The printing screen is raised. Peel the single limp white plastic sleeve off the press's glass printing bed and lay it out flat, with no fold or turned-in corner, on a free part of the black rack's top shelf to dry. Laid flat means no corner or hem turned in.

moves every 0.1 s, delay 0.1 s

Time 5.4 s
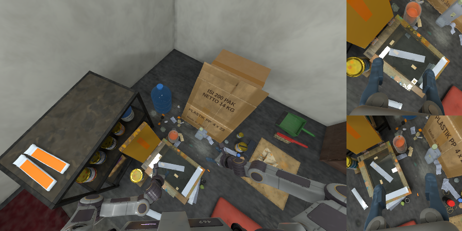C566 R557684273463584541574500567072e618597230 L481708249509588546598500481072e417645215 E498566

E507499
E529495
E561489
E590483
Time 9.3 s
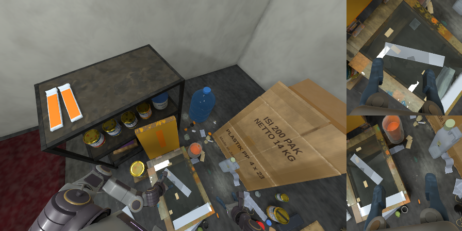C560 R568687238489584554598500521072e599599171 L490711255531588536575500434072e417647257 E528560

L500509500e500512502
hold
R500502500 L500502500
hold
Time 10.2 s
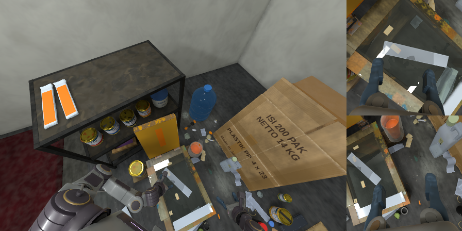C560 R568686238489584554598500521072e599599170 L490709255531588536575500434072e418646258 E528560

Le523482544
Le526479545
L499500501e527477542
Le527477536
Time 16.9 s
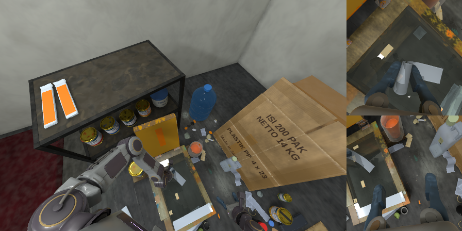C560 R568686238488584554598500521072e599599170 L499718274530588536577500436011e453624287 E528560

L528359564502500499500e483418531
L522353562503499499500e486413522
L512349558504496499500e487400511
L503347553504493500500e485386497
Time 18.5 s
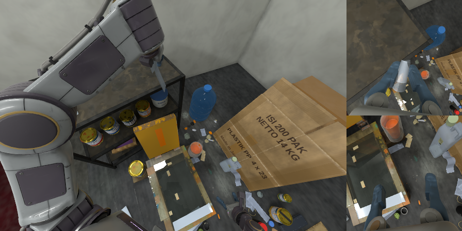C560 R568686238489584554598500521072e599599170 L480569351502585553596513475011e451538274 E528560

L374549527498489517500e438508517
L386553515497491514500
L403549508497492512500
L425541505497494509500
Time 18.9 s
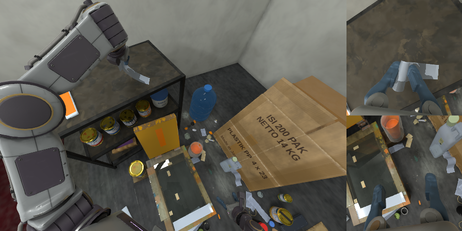C560 R568686238488584554598500521072e599599170 L443580362481584551595529487011e437541280 E528560

L443531504498495507540
L460520503499497505540
L474510502500499503540
L484504501500500502540
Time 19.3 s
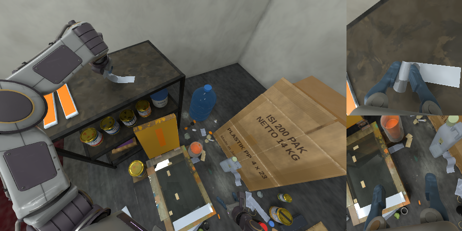C560 R568686238488584554598500521072e599599170 L423591364472583548593536491012e426544282 E528560

L489501500500500501540
L492500500500500500540
L493499501500499500536
L494497501
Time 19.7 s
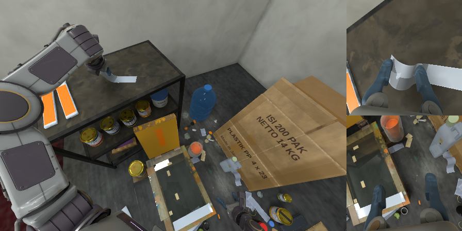C560 R568686238489584554598500521072e599599170 L418592364471583548592538492045e424545282 E528560

L496494501
L498482500500500500500
L501470498500500499500
L503458494501500496500
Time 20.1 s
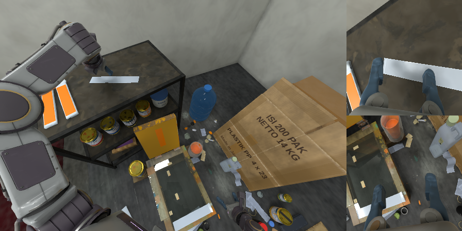C560 R568686238489584554598500521072e599599170 L417590364470583548592538492072e424545282 E528560

L506455488502501492500
L509461479503501485500
L511471471504501480500
L512480467504501478500
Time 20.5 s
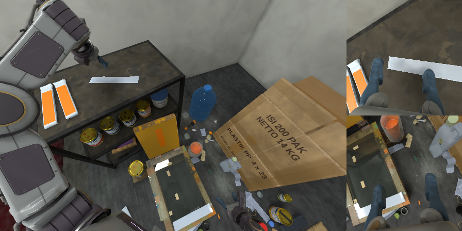C560 R568686238489584554598500521072e599599170 L418577361477584549595531492072e426541278 E528560

L512485468505501478500
L512487472504502481500e456506479
L511490477503502484500e461514490
L507493485502501489500e474514498
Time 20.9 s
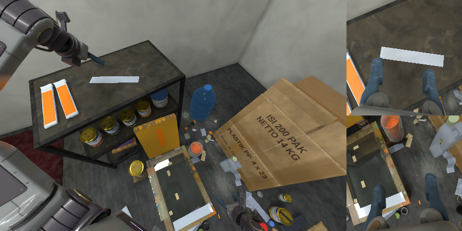C560 R568686238488584554598500521072e599599170 L422571352496584554599509492072e412539269 E528560

hold
hold
hold
hold
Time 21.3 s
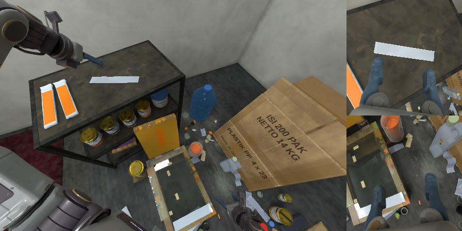C560 R568686238488584554598500521072e599599170 L423570348505583555600500491072e405542268 E528560

hold
hold
hold
hold
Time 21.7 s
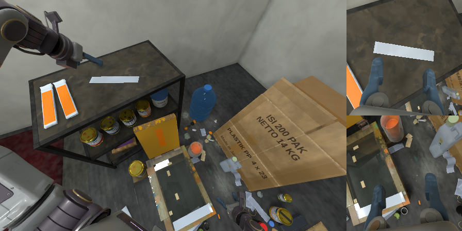C560 R568686238489584554598500521072e599599170 L423570348505583555600500491072e405542268 E528560

hold
hold
hold
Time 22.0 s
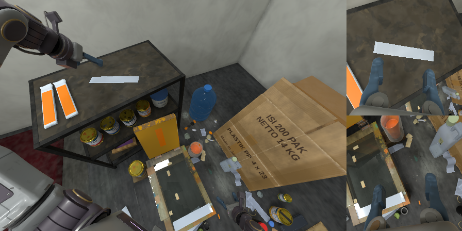C560 R568686238489584554598500521072e599599170 L423570348505583555600500491072e405542268 E528560

hold
hold
hold
hold
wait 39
done
